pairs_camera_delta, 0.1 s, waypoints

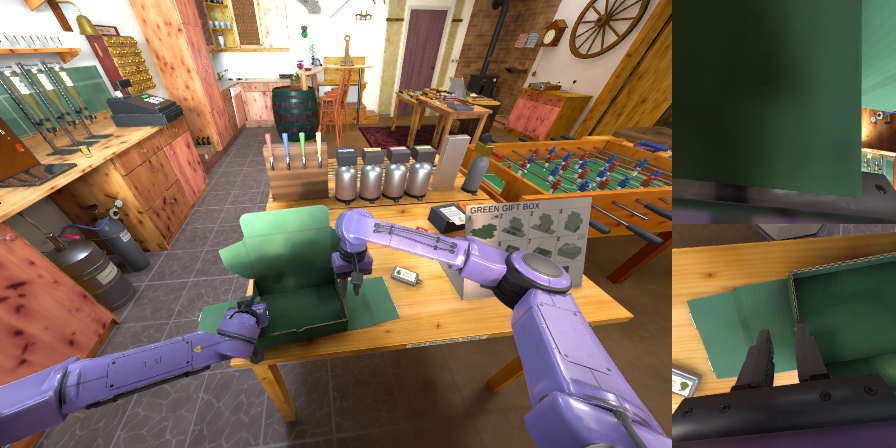R 37 183 618, -3 86 52, -97 9 -21, 26. L -234 229 649, -17 1 99, -98 14 -17, 6. Base. Camera 639, 0 -78 -62

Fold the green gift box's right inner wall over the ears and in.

R: position x=+81 y=-14 z=+17 rotation rx=+11.6 ry=-9.6 rz=+11.4 | L: position x=-2 y=+6 z=+1 rotation rx=+1.3 ry=+1.6 rz=-2.1 grip=-6 | base forward=+0 left=+0 turn_left=+0.0
